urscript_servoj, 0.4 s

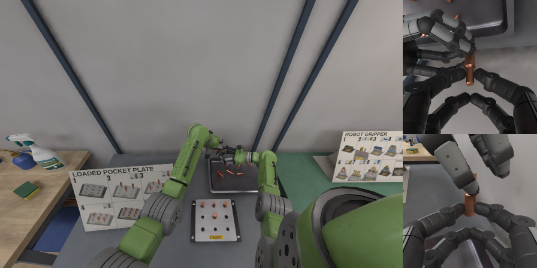R joints 35 3 51 25 108 -105 17, 599 -268 110, 56 78 -26, 82 -56 9, 8, tips 18 -12 146, 18 13 146, -18 5 145, -18 -5 145. L joints -35 34 24 50 39 -86 -61, 621 -255 168, 33 -51 -79, 57 78 -27, 9, tips 18 12 147, 18 -13 147, -18 -6 147, -18 8 147. Torso joints 781. Base. Camera 114 -25 773, 70 -19 -68, -27 -96 0
servoj([0.6168, 0.0526, 0.8925, 0.4384, 1.8896, -1.8329, 0.3000]) # right
rq_move(238) # right
set_thumb([0.018, -0.012, 0.146]) # right
set_index([0.018, 0.013, 0.146]) # right
set_middle([-0.018, 0.005, 0.145]) # right
set_ring([-0.018, -0.005, 0.145]) # right
servoj([-0.6163, 0.5892, 0.4233, 0.8693, 0.6767, -1.4997, -1.0598]) # left
rq_move(237) # left
set_thumb([0.018, 0.012, 0.147]) # left
set_index([0.018, -0.013, 0.147]) # left
set_middle([-0.018, -0.006, 0.147]) # left
set_ring([-0.018, 0.008, 0.147]) # left
set_torso([0.781])
set_base([0.000, 0.000, 0.0000])

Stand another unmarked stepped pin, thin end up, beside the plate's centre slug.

servoj([0.6180, 0.0547, 0.8927, 0.4375, 1.8907, -1.8351, 0.3018]) # right
rq_move(236) # right
set_thumb([0.018, -0.013, 0.146]) # right
set_index([0.018, 0.014, 0.146]) # right
set_middle([-0.018, 0.006, 0.145]) # right
set_ring([-0.018, -0.007, 0.145]) # right
rq_move(255) # left
set_thumb([0.018, -0.010, 0.136]) # left
set_index([0.018, 0.017, 0.130]) # left
set_middle([-0.018, 0.023, 0.129]) # left
set_ring([-0.018, -0.021, 0.130]) # left
